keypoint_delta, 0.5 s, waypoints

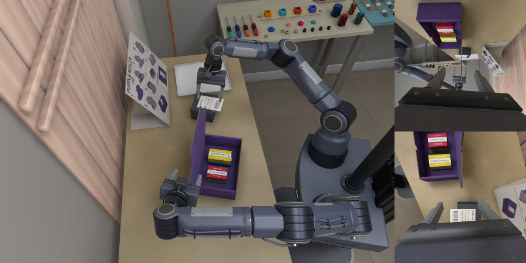R 3 914 811, -11 95 -28, -98 -7 18, 84. L -78 848 414, 17 54 83, -97 -7 24, 70. Base. Camera 1928, -4 82 57, 100 5 0

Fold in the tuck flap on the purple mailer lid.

R500500500 L506500535496498500499484511 B500500500
